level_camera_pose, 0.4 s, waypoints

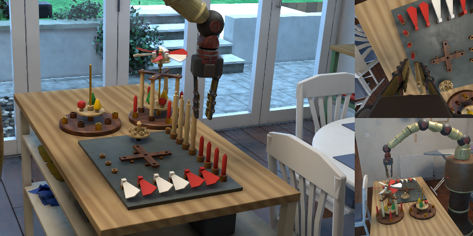R 110 579 1702, -1 100 0, -98 -1 -18, 27. Base. Camera 1561, 2 33 94, 100 -5 0
R527645676499600500402499482027 B500500500

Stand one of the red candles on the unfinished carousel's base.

R528662675500600500401500483027
